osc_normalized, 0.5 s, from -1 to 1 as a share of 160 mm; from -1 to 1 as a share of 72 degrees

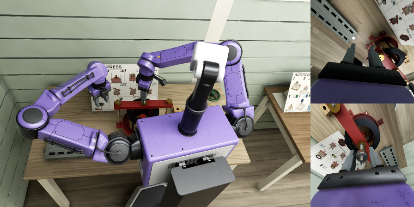R 398 54 335, 0 0 -100, -86 52 0, 41. L 420 270 300, 0 0 -100, 44 -90 0, 41. Base. Camera -317 287 1198, 58 -24 -78, -27 -96 9

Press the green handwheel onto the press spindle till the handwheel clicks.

[0.044, -0.143, 0.345, -0.003, 0.004, 0.035, 0.02, 0.000, 0.000, 0.000, 0.000, 0.000, 0.000, 0.13, 0.000, 0.000, 0.000]
